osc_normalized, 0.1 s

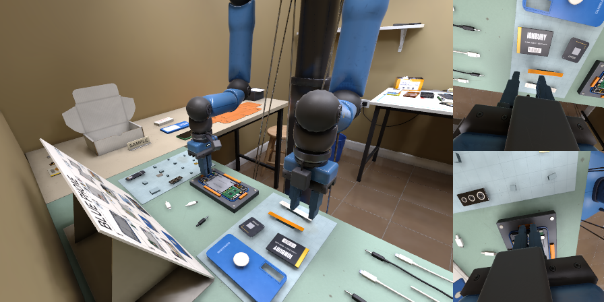R 433 -91 840, 0 0 -100, -100 -1 0, 8. L 451 282 903, 0 0 -100, 0 -100 0, 34. Base. Camera 834 442 1252, -61 -64 -46, -70 71 -6

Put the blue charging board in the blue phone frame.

[0.000, 0.000, -0.006, 0.004, 0.005, -0.007, 0.89, 0.000, 0.000, 0.000, 0.000, 0.000, 0.000, 0.28, 0.000, 0.000, 0.000]
